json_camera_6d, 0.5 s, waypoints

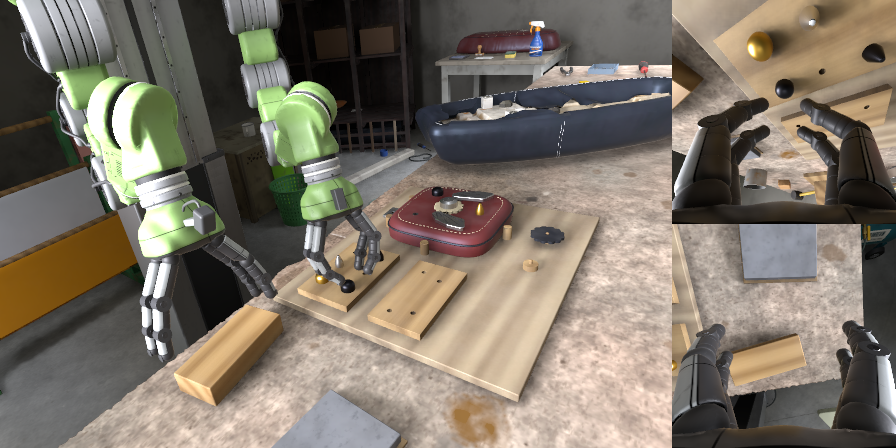R -151 113 549, 31 93 20, -69 36 -63, 126, tips 18 -74 147, 18 74 147, -18 74 147, -18 -74 147. L 21 73 708, 26 95 17, 90 -30 33, 34, tips 19 25 146, 18 -25 146, -18 -25 146, -18 25 146. Base. Camera 472, -12 -88 -47
{"right": {"position": [-0.151, 0.113, 0.549], "rotation": [0.658, -0.058, -0.751, -0.689, 0.358, -0.631], "gripper": 0.126, "thumb": [0.018, -0.074, 0.147], "index": [0.018, 0.074, 0.147], "middle": [-0.018, 0.074, 0.147], "ring": [-0.018, -0.074, 0.147]}, "left": {"position": [0.021, 0.073, 0.708], "rotation": [-0.359, -0.064, 0.931, 0.897, -0.300, 0.325], "gripper": 0.034, "thumb": [0.019, 0.025, 0.146], "index": [0.018, -0.025, 0.146], "middle": [-0.018, -0.025, 0.146], "ring": [-0.018, 0.025, 0.146]}, "base": [0.000, 0.000, 0.000]}

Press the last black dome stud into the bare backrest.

{"right": {"position": [-0.151, 0.113, 0.549], "rotation": [0.658, -0.057, -0.751, -0.689, 0.357, -0.631], "gripper": 0.126, "thumb": [0.018, -0.074, 0.147], "index": [0.018, 0.074, 0.147], "middle": [-0.018, 0.074, 0.147], "ring": [-0.018, -0.074, 0.147]}, "left": {"position": [0.024, 0.094, 0.719], "rotation": [-0.359, -0.065, 0.931, 0.896, -0.301, 0.325], "gripper": 0.034, "thumb": [0.019, 0.025, 0.146], "index": [0.018, -0.025, 0.146], "middle": [-0.018, -0.025, 0.146], "ring": [-0.018, 0.024, 0.146]}, "base": [0.000, 0.000, 0.000]}
